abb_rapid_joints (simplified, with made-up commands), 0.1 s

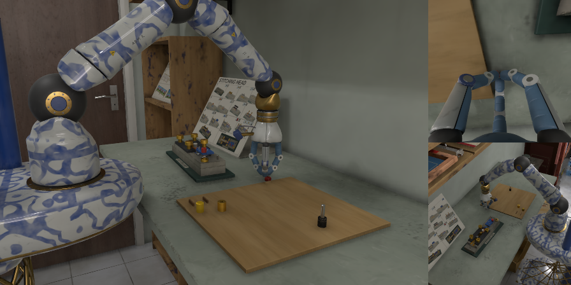R joints 1 46 2 88 -2 47 -53, 584 2 30, -1 1 -100, 59 81 0, 4, tips 0 -10 145, 9 5 145, -9 5 145. Torso joints 588. Base. Camera 39 -784 351, 42 87 -24, 90 -44 -1
MoveAbsJ [1.5,45.7,2.3,87.6,-1.8,47.4,-52.5], v10, fine, tool0;
g_MoveTo 3.9;
Set_thumb [0.0,-9.9,144.9];
Set_index [8.5,4.6,144.6];
Set_middle [-8.6,5.4,144.8];
Set_torso [587.7];
Set_base [0.0,0.0,0.0];

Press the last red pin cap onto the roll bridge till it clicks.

MoveAbsJ [1.5,46.1,2.3,87.6,-1.8,46.9,-52.5], v30, fine, tool0;
g_MoveTo 10.5;
Set_thumb [0.0,-13.6,146.1];
Set_index [11.6,6.3,146.8];
Set_middle [-11.0,6.7,147.0];
